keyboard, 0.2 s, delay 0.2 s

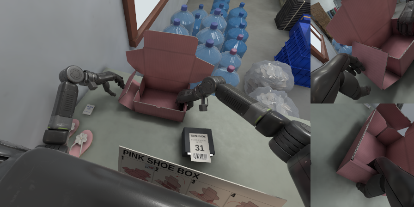R 149 646 398, 12 99 -2, -93 12 34, 4, tips 16 37 123, 20 55 123, 4 57 123, -12 59 121, -27 64 109. L -187 575 463, 29 96 -3, -63 17 -76, 40, tips 15 -19 124, 21 -74 125, 4 -75 125, -13 -75 122, -27 -77 110. Base. Head 17 56. Camera 667, 0 83 55, 100 0 0

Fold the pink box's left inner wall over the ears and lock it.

R> x4 L> d6 r4 i3 e5 l1
